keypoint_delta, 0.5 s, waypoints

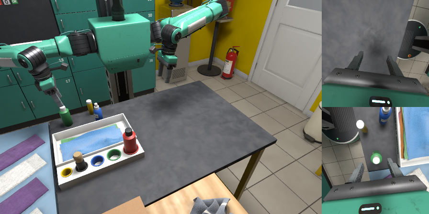R -450 519 719, 16 98 8, 45 0 -89, 66. L 17 484 866, -15 98 -9, -45 1 89, 66. Base. Camera 667, 1 61 79, 100 -1 0

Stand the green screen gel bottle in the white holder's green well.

R501585499500500500500500500 L500500500
